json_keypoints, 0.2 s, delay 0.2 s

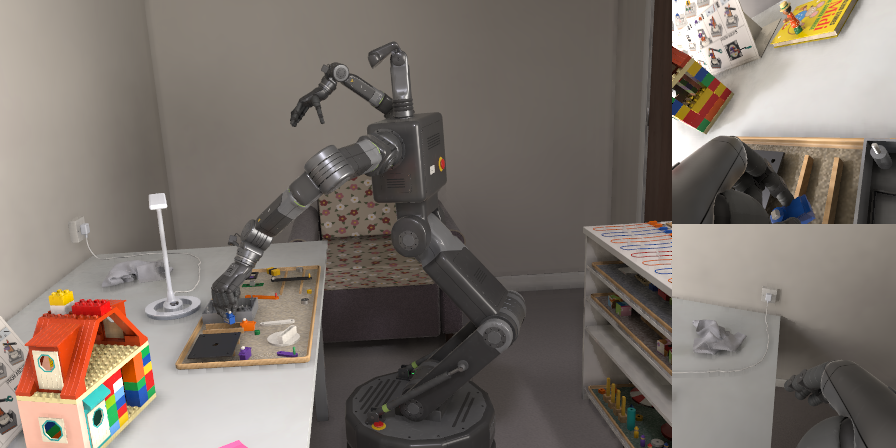R 461 -225 478, -5 41 -91, 99 12 0, 96, tips 15 -12 123, 21 106 124, 4 106 125, -13 107 122, -28 104 102. L 320 616 57, 0 0 -100, -42 -91 0, 1, tips 14 -36 124, 17 -61 125, 6 -45 62, -10 -42 56, -22 -41 51. Base. Camera -648 1992 696, 41 -88 -24, -91 -40 -7
{"right": {"points": [466.8, -274.6, 587.5, 402.9, -232.3, 478.4, 518.1, -218.3, 478.1], "thumb": [14.9, -12.0, 123.1], "index": [21.1, 105.6, 124.2], "middle": [4.0, 106.3, 125.3], "ring": [-12.5, 106.7, 121.6], "little": [-28.1, 104.4, 102.2]}, "left": {"points": [320.1, 615.7, 176.6, 315.9, 606.1, 56.5, 325.1, 625.6, 56.6], "thumb": [13.9, -36.3, 124.0], "index": [16.7, -60.8, 124.9], "middle": [6.3, -44.8, 62.5], "ring": [-10.2, -41.7, 56.3], "little": [-21.5, -40.9, 51.1]}, "base": [0.0, 0.0, 0.000]}

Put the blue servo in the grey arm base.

{"right": {"points": [466.8, -274.8, 587.5, 402.8, -232.5, 478.5, 518.0, -218.5, 478.1]}, "left": {"points": [327.1, 616.4, 195.9, 315.9, 605.4, 76.5, 327.5, 621.7, 75.6], "thumb": [18.7, -63.2, 112.2], "index": [20.3, -35.3, 113.2], "middle": [6.3, -44.9, 62.4], "ring": [-10.3, -42.8, 55.7], "little": [-21.5, -41.9, 51.1]}}
